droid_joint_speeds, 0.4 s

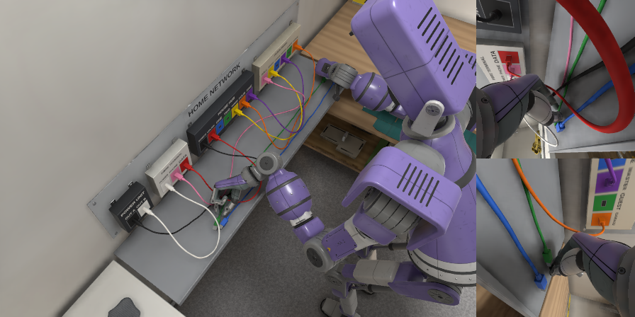R joints 29 30 1 106 -15 -69 -7, 491 -464 16, 0 -76 -65, 100 0 0, 0, tips 14 43 125, 20 51 126, 6 44 66, -10 41 58. L joints 38 8 -21 105 -45 -94 5, 483 275 13, -16 74 -66, -98 -21 -1, 0, tips 15 -37 124, 16 -58 125, 6 -43 74, -10 -40 66. Torso joints 409. Base. Camera 102 661 1077, 35 -45 -82, -82 -58 -3

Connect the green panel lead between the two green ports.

[0.00, 0.00, 0.00, 0.01, 0.00, 0.00, 0.00, 1.00, -0.003, -0.021, 0.006, -0.003, 0.015, 0.007, 0.000, 0.001, 0.000, 0.000, 0.003, 0.000, 0.00, 0.00, 0.00, 0.01, 0.00, 0.00, 0.00, 0.90, 0.000, 0.020, 0.000, -0.001, -0.023, 0.000, 0.000, 0.000, 0.000, 0.000, 0.000, 0.000, 0.000, 0.000, 0.000, 0.000]
